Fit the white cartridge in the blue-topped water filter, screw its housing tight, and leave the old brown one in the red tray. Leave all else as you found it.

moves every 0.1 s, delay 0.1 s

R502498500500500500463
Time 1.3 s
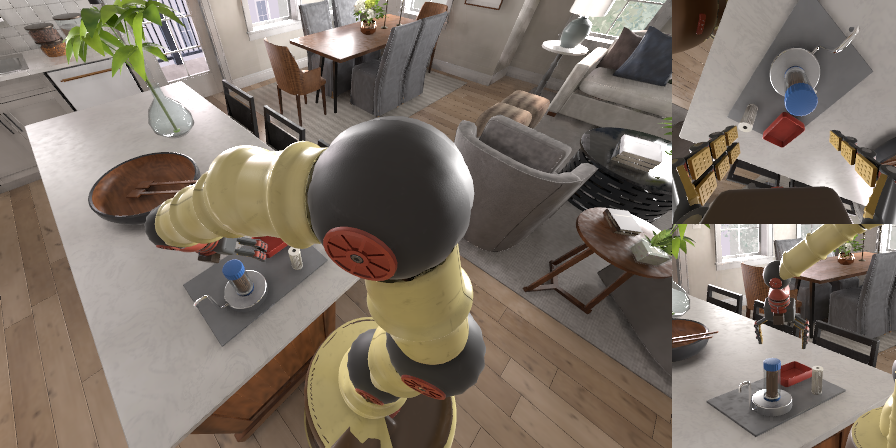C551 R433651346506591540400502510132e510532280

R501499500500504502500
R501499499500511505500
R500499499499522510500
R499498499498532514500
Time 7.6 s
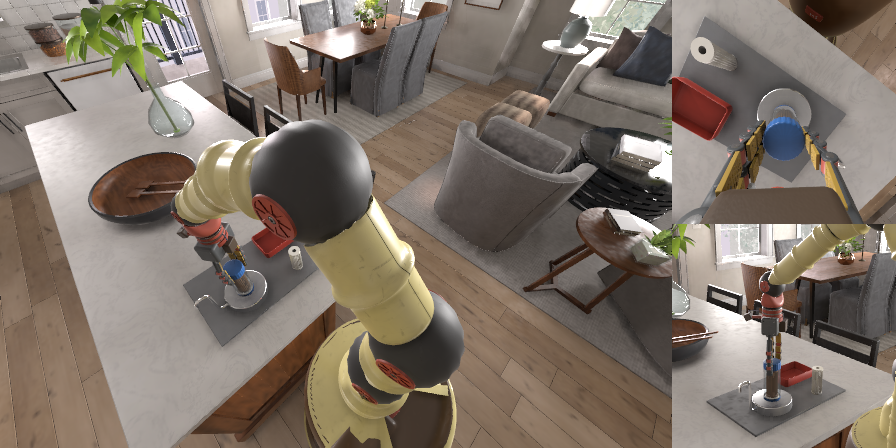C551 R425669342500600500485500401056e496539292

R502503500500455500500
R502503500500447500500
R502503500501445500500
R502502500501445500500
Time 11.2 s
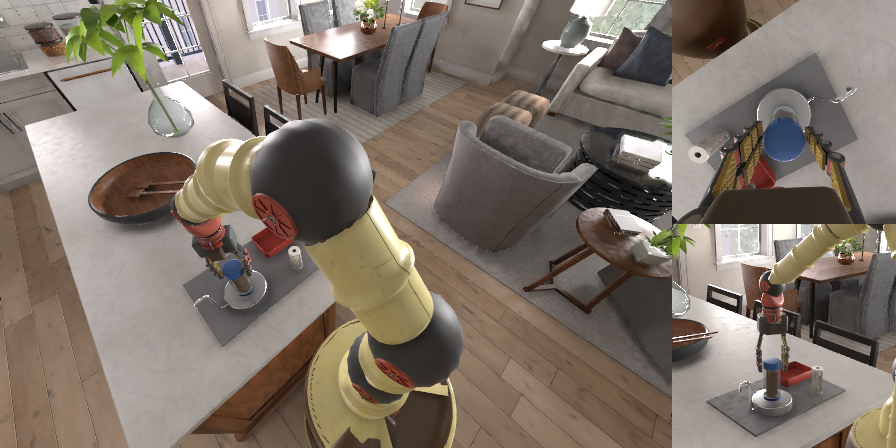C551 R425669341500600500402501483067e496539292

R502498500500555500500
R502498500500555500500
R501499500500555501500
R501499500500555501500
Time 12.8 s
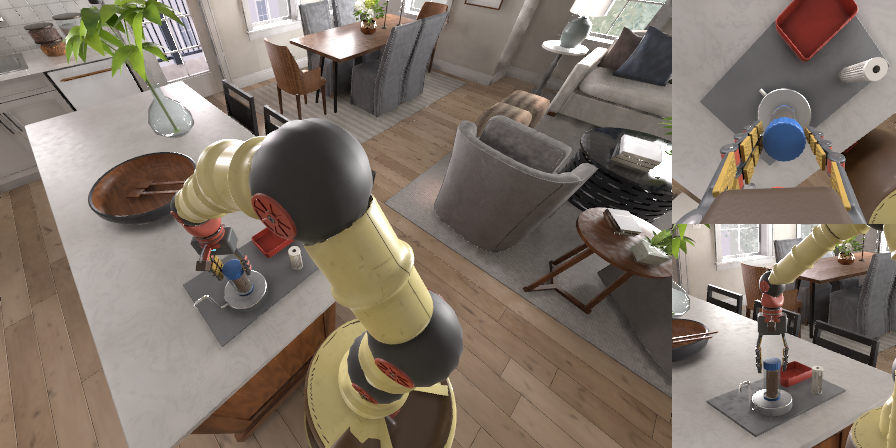C551 R425669341500600500600500496067e496539292

R502499500500555500500
R502498500500555500500
R501498500500554501500
R501498500500554501500
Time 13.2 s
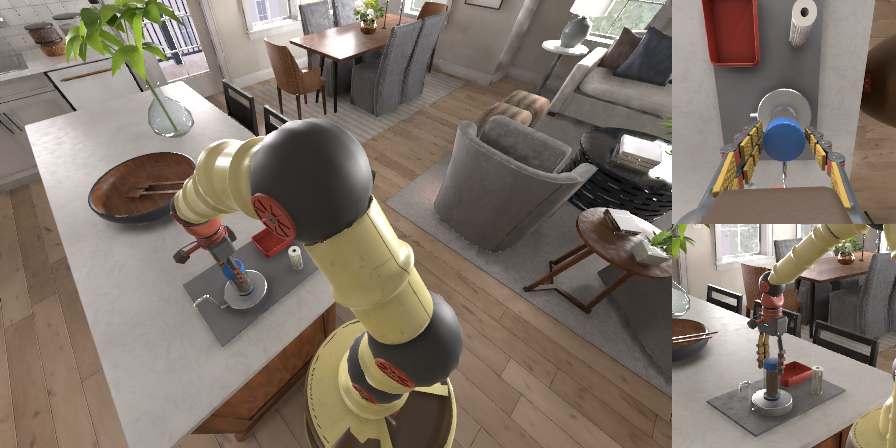C551 R425669341501600501564500423067e496539292

R502499500500555501500
R502499500500552501478
R502498500500540501500
R501498500500525500500
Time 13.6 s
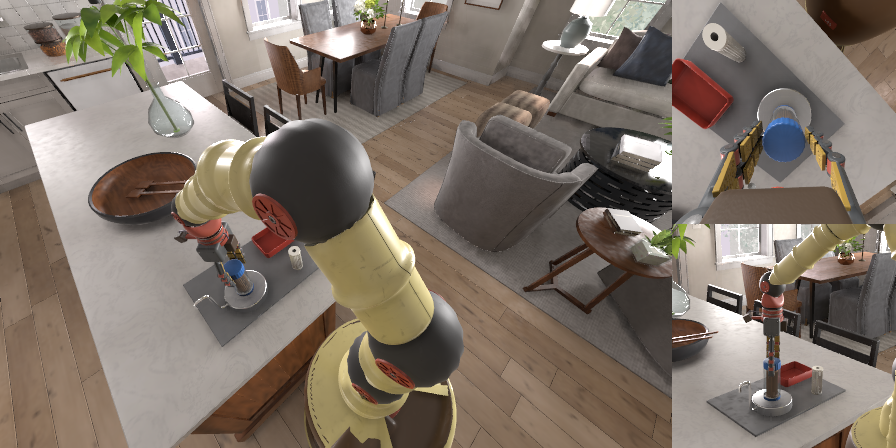C551 R425669341500600501491501400067e496539292

R501498500500512500500
hold
hold
R502499500500500500460
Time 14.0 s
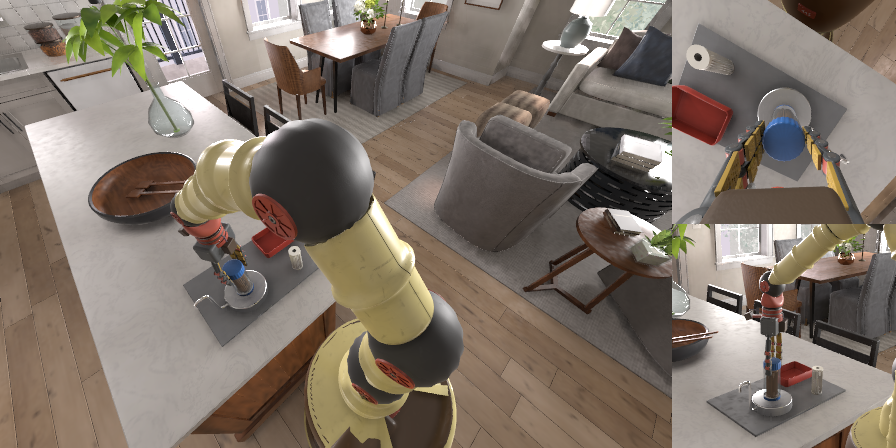C551 R425669341500600501475501403057e496539292

R502499500500500500490
R502499500500500500490
R502499500500499500490
R502499500500496500500
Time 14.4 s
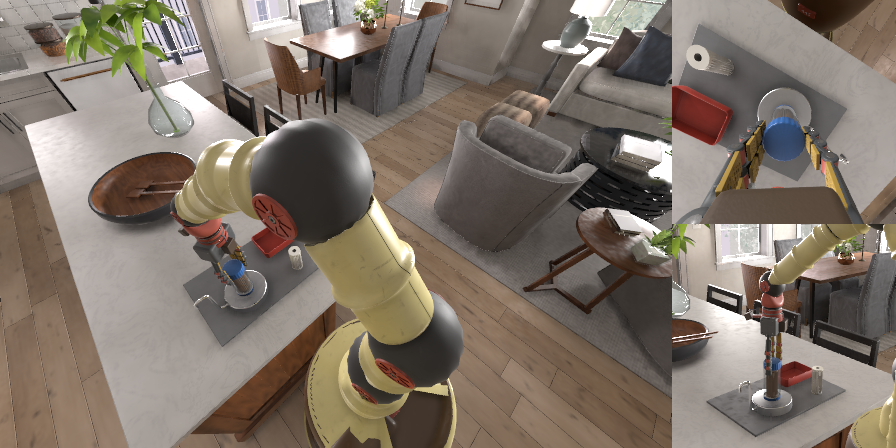C551 R425669341500600501475501403057e496539292

R502499500500477500500
R502499500500456500500
R502499500500447500500
R502499500500445499500
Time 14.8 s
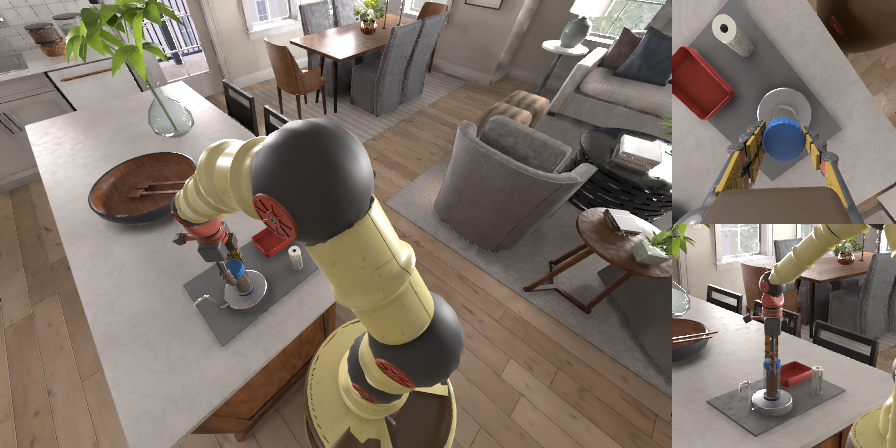C551 R425669341500600501520501402057e497539292

R502499500500445499500
R502499500500445499500
R502499500500446500500
R502499500500446500500
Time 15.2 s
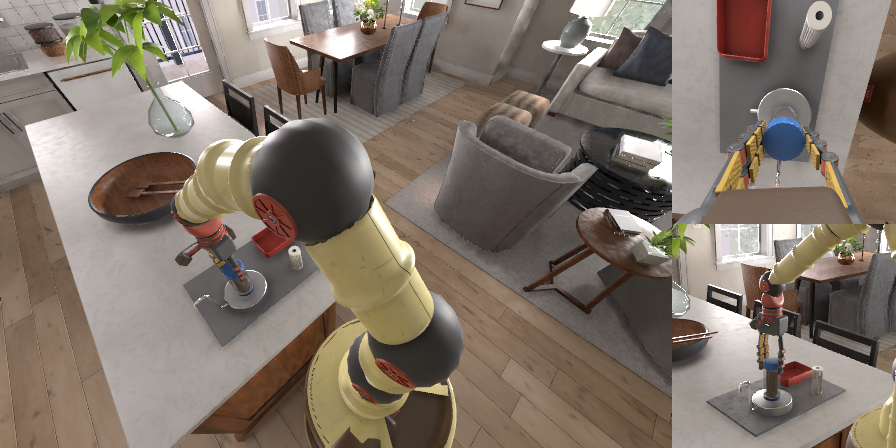C551 R425668341500600501586500449057e496539292

R501499501500445499500
R501499501501445499500
R501499501501445499500
R501499501500445499500
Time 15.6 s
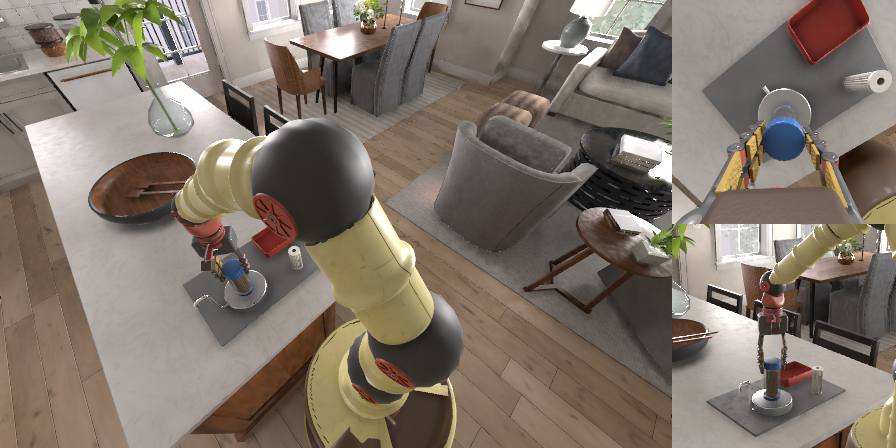C551 R425668341500600501596500529057e496539292

R501499501500445499500
R501499500501445499500
R501499500501446499500
R501499500501446500500
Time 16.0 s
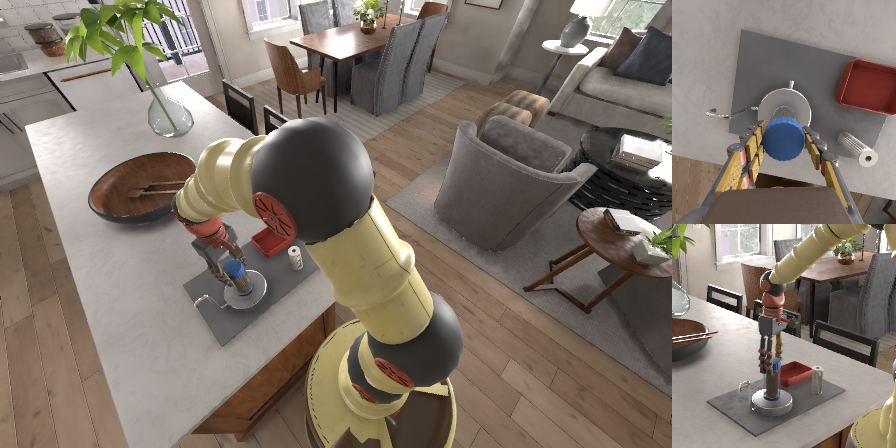C551 R425668341500600500542500591057e496539292

R500499500502445500500
R500499500502445500500
R500499500502445500500
R500498500502445500500
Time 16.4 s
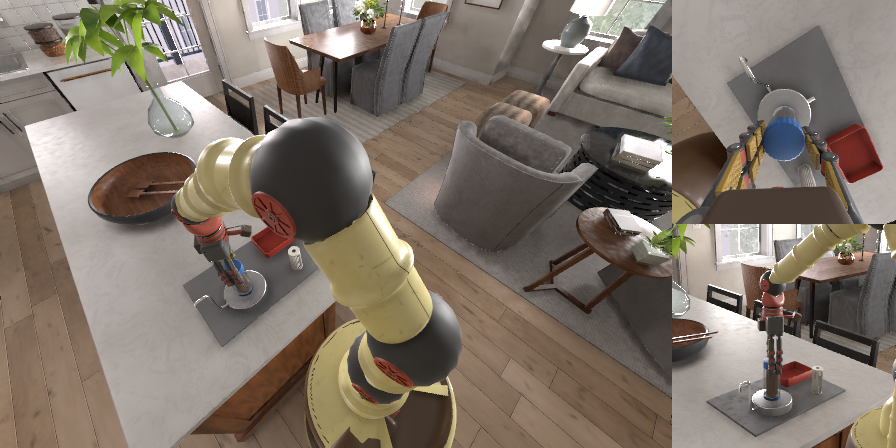C551 R425668341500600499461501592057e496539292

R501498499502445500500
R501498499501445501500
R501499499501445501500
R501499499501446501500
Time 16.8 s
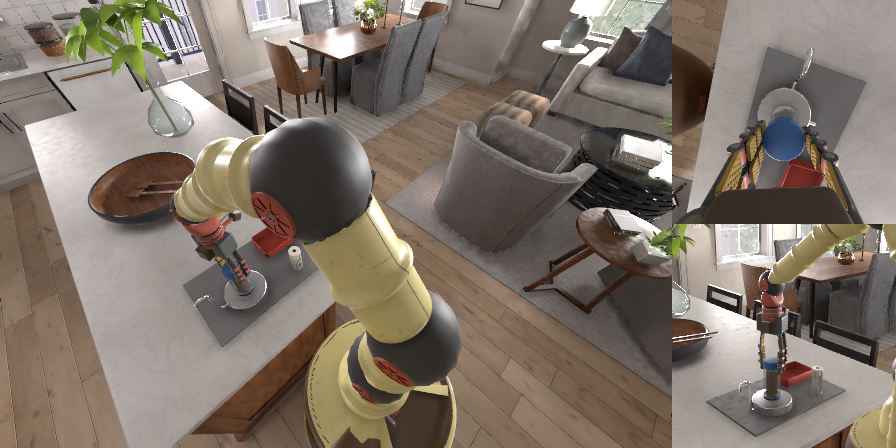C551 R425668341501600500406501533057e496539292

R501499499501446501500
R501499499500447501510
R501499499500460501500
R502499499500475501500
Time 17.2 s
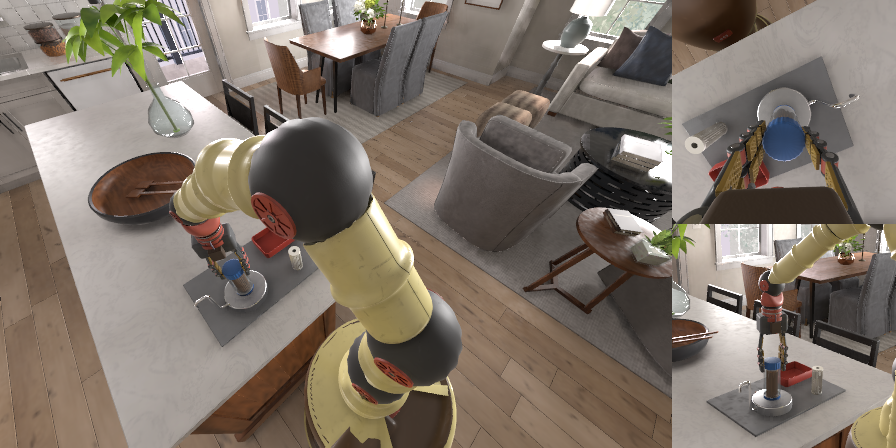C551 R425668341501600501410501456057e496538292

R502499499500488501500
hold
hold
hold
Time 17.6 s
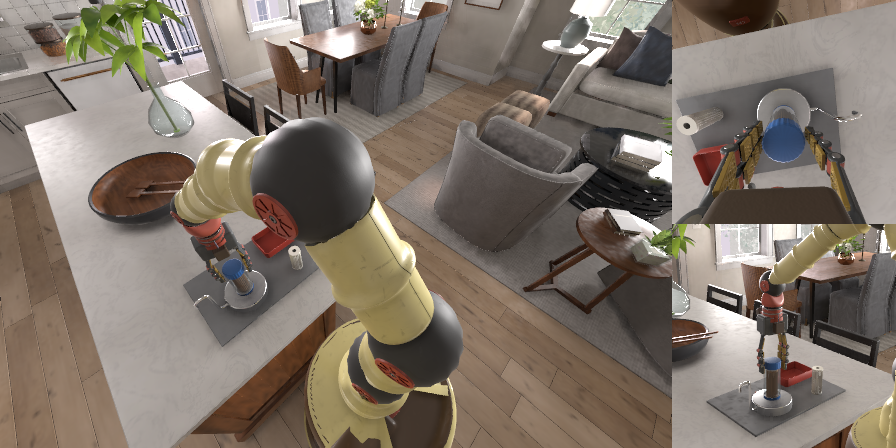C551 R425668341500600501418501442067e497538292

hold
R501498500
hold
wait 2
R502498500500523500500
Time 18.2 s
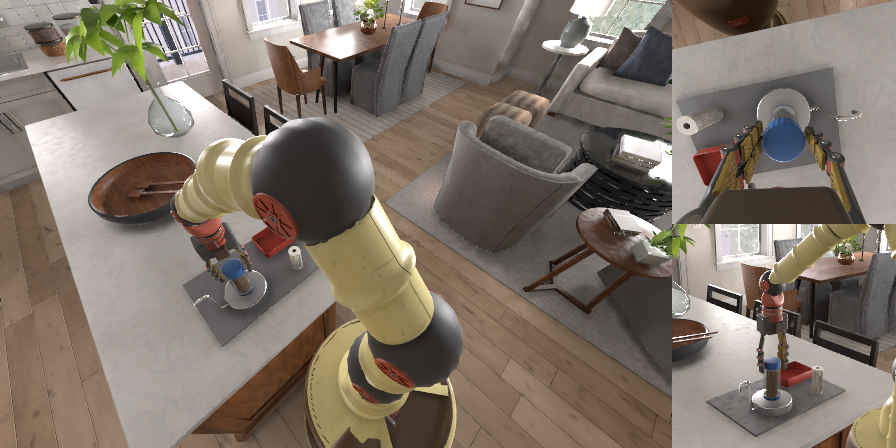C551 R425668341500600501418500442067e497538292

R502498500500546500500
R501499500500554501500
R501499500500555501500
R502498500499555500500
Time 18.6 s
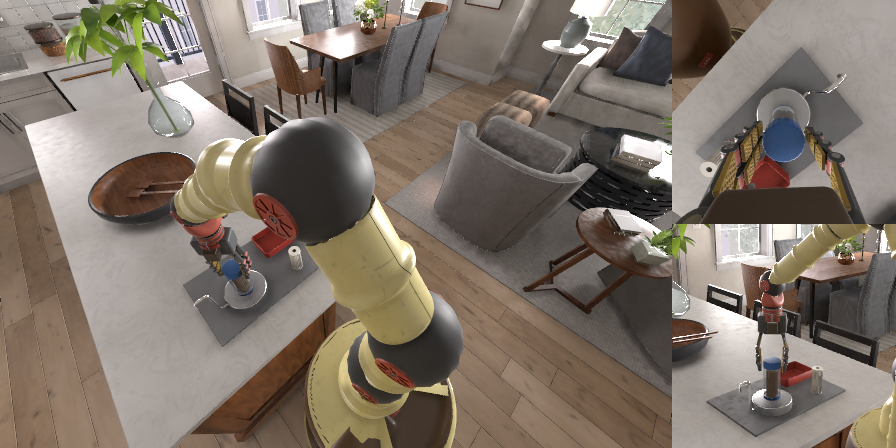C551 R425668341500600501400500504067e497538292

R502498500499555500500
R501499501500555501500
R501499500500554501500
R502498500500554500500
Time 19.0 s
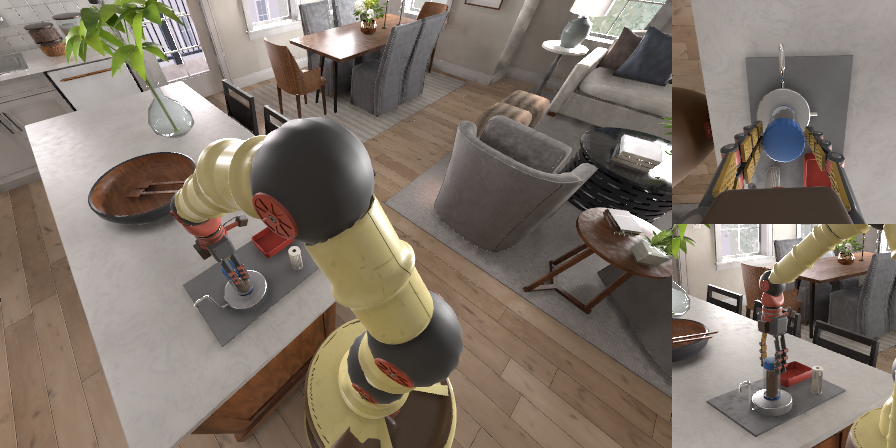C551 R425668341500600501436500577067e497538292

R502498500500555500500
R501498500500555501500
R501499500500554501500
R502499500499554500500
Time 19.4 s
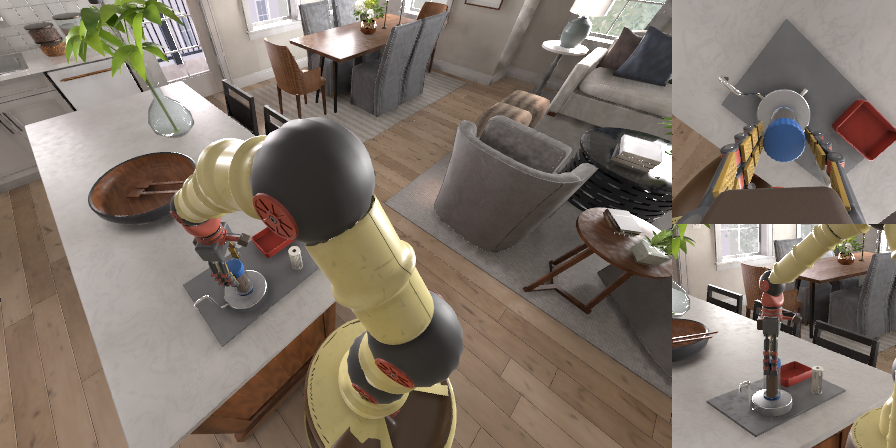C551 R425668341500600501515499599067e497538292

R502498500499555500500
R502498500500555501500
R502498500500555501500
R502499500500554501500
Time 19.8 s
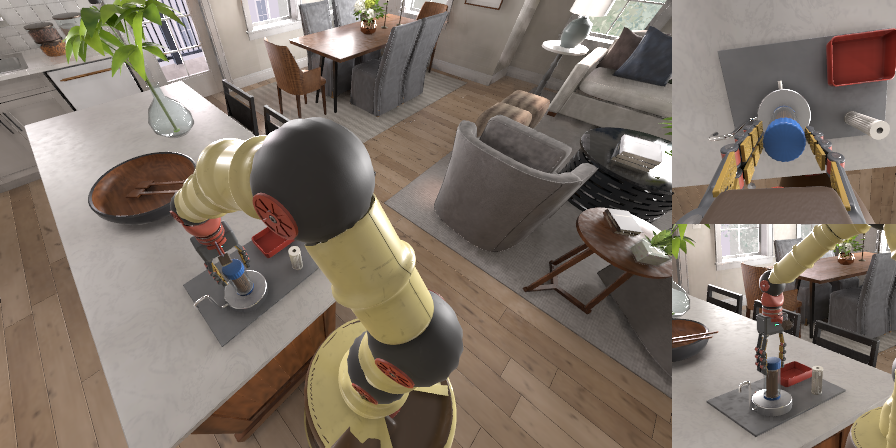C551 R425668341500600501583499555067e497538292

R501499500500554500500
R501499500499555500500
R501498500499555501500
R502498500500554501500
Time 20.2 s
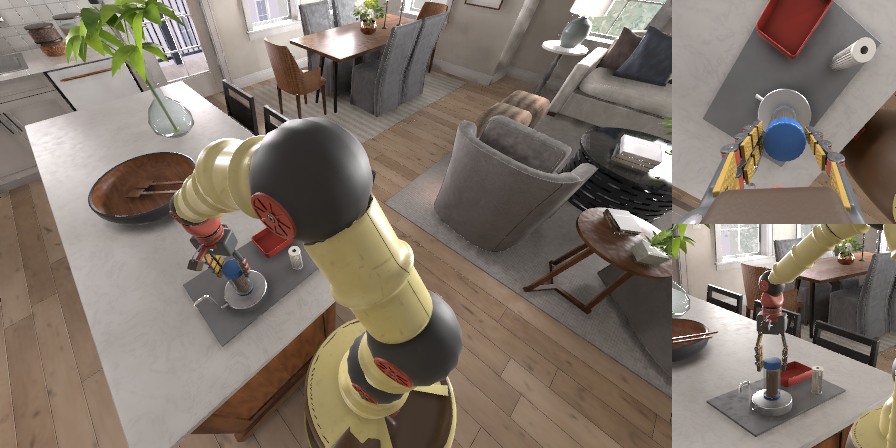C551 R425668341501600500597499475067e496538292

R502498500500554501500
R502498500500555501500
R501498500500555500500
R501499500500555500500
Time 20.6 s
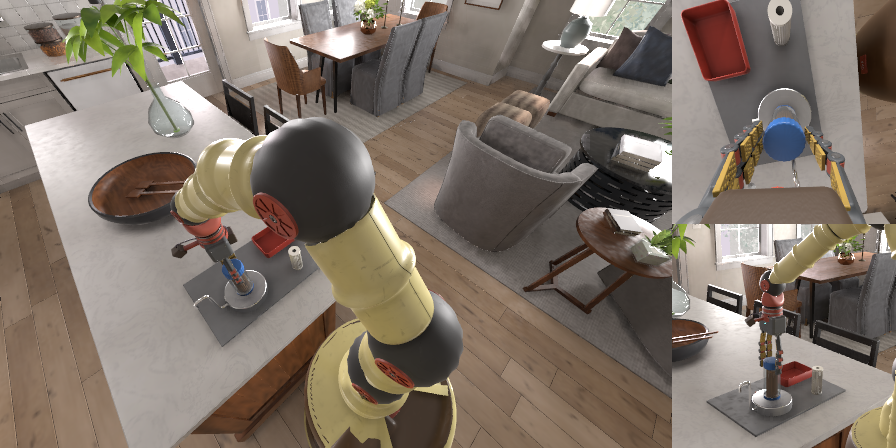C551 R425668341500600501547501412067e497538292

R501499500500552501478
R502499500500539501500
R502498500500524501500
R502498499500511500500
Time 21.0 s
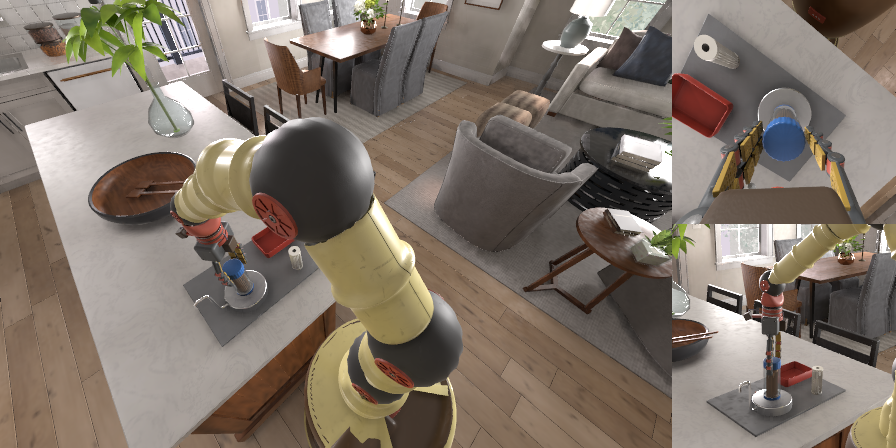C551 R425668341500600501481501402067e497538292

hold
hold
R501499500500500500490
R501499500500500500490
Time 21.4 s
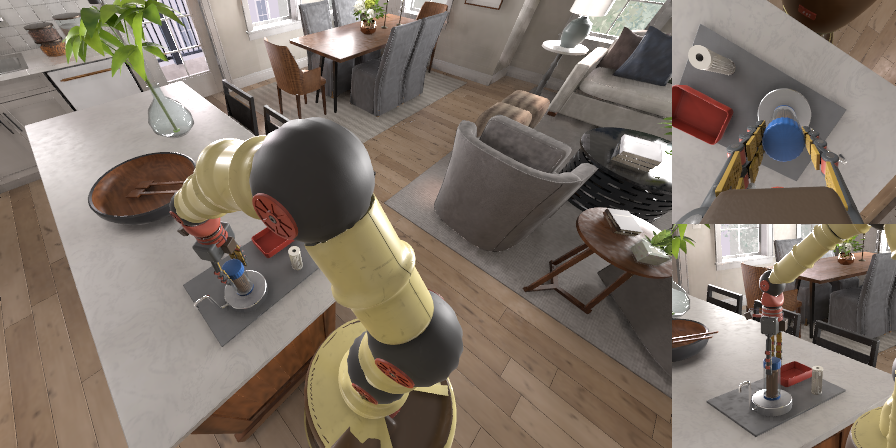C551 R425668341500600501476501403057e496538292

R501499500500496500490
R501499500500477500500
R501499500500456500500
R501499500500447500500
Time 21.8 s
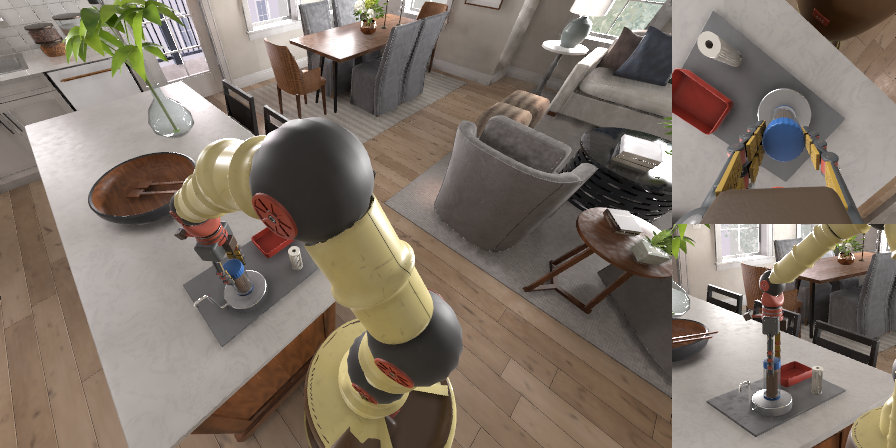C551 R425668341500600501500501400056e496538292

R501499500500445500500
R501499500500445500500
R501499500500445499500
R501499500501446499500
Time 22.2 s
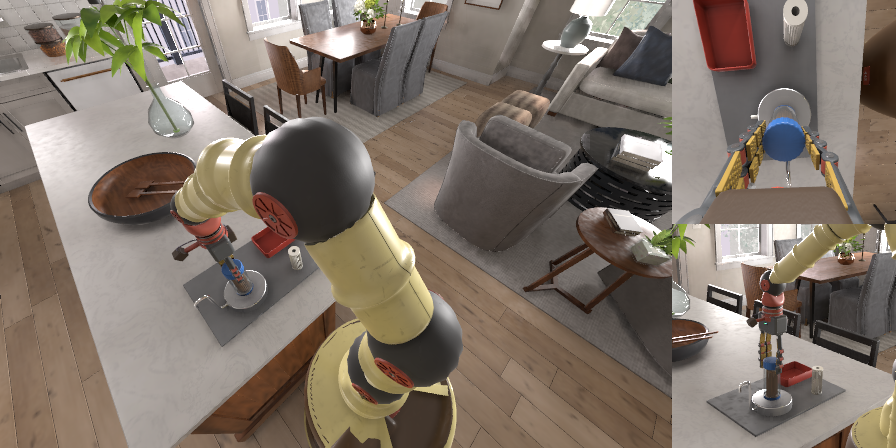C551 R425668341500600500574500433056e496538292

R501499500501446500500
R501499500500445500500
R501499500500445500500
R501499500500445500500
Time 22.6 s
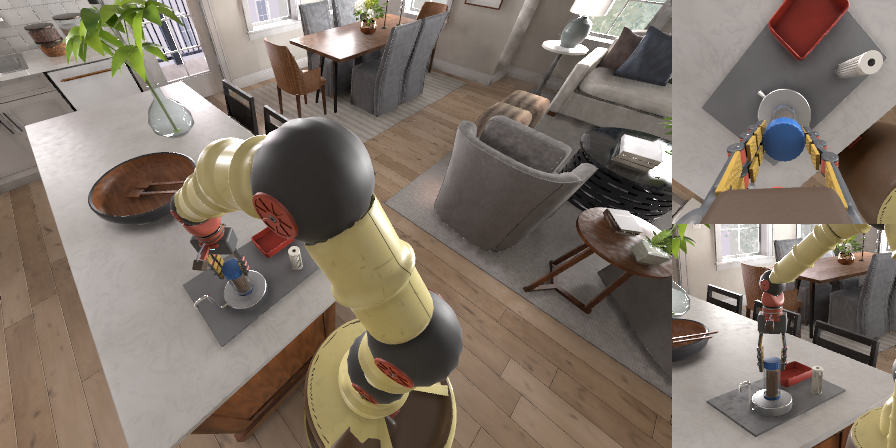C551 R425668341500600500600500509056e496538292

R501499500501445499500
R501499500501445499500
R501499500501446499500
R501499500501446499500
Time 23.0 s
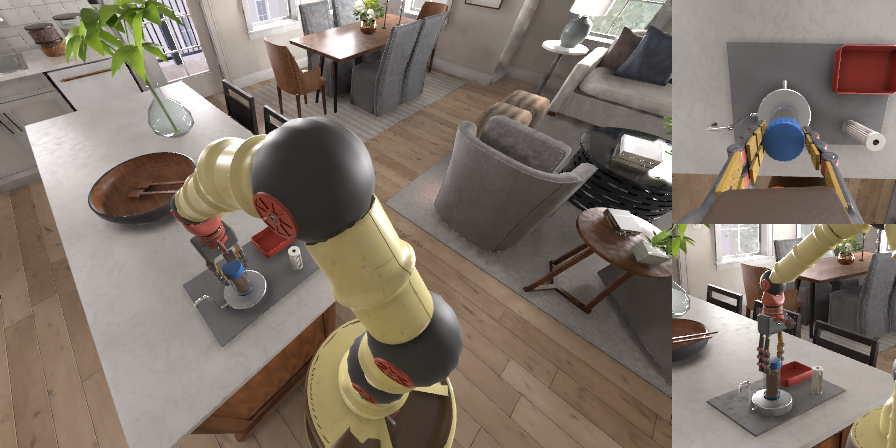C551 R425668341500600500560500580056e496538292

R501499500501445499500
R501499500501445499500
R501499500502445499500
R501499500502445500500
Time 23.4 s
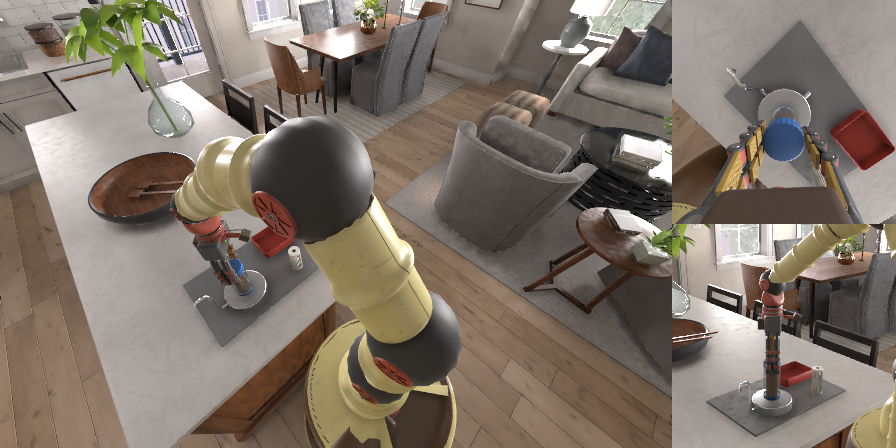C551 R425668341500600499481501598056e496538292

R501499500502445500500
R501499500502445500500
R501499500501445501500
R501499500501446501500
